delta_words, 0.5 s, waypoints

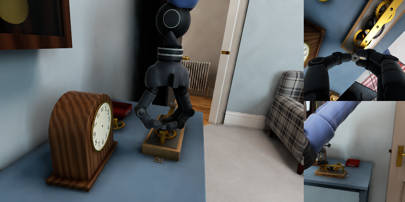R 44 218 435, 0 100 0, 96 0 29, 9, tips 0 -18 159, 15 13 160, -15 14 160. Base. Camera 299, 2 32 95, 100 -7 0

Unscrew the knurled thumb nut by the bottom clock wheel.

R right 2 up 1 near 4 ccw 55 close 9t500512493i500491495m500490495 B500500500
